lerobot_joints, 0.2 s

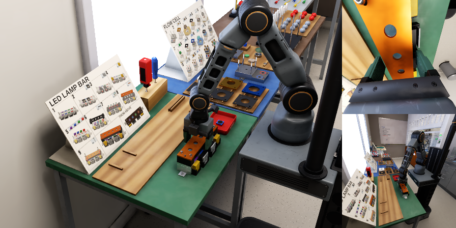R joints -25 26 132 0 22 115, 358 138 68, 0 0 -100, -100 0 0, 75. Torso joints 586. Base. Camera -155 1264 1029, 40 -72 -56, -87 -48 0
{"j1.pos": -24.7, "j2.pos": 26.0, "j3.pos": 132.2, "j4.pos": 0.3, "j5.pos": 21.8, "j6.pos": 114.6, "grip.pos": 80, "t1.pos": 586.0, "forward.pos": 0.0, "left.pos": 0.0, "turn_left.pos": 0.0}

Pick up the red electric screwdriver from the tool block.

{"j1.pos": -23.1, "j2.pos": 21.0, "j3.pos": 132.0, "j4.pos": 0.2, "j5.pos": 27.0, "j6.pos": 111.5, "grip.pos": 80, "t1.pos": 586.0, "forward.pos": 0.2, "left.pos": 0.0, "turn_left.pos": 0.0}
